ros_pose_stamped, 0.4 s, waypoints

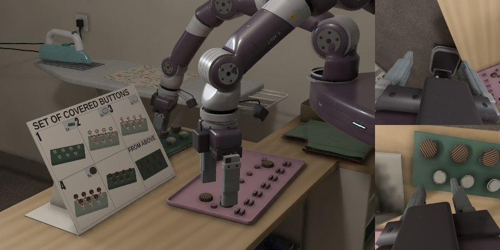R 420 -595 873, 18 -17 -97, -60 -80 3, 51. L 535 191 1040, 0 0 -100, 0 -100 0, 94. Base. Camera 910 1104 1503, -31 -89 -33, -95 33 0
right_pose: {position: {x: 0.4199, y: -0.5953, z: 0.8726}, orientation: {x: 0.941, y: -0.313, z: 0.113, w: 0.053}}
right_gripper: {position: 0.0513}
left_pose: {position: {x: 0.5348, y: 0.1908, z: 1.0396}, orientation: {x: -1.000, y: 0.000, z: 0.001, w: 0.000}}
left_gripper: {position: 0.0940}
base: {forward: 0.0000, left: 0.0000, turn_left: 0.000}

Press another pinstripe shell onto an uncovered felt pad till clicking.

right_pose: {position: {x: 0.2861, y: -0.5084, z: 0.8780}, orientation: {x: 0.932, y: -0.356, z: 0.055, w: 0.035}}
left_pose: {position: {x: 0.5352, y: 0.1904, z: 1.0395}, orientation: {x: -1.000, y: 0.000, z: 0.000, w: 0.000}}
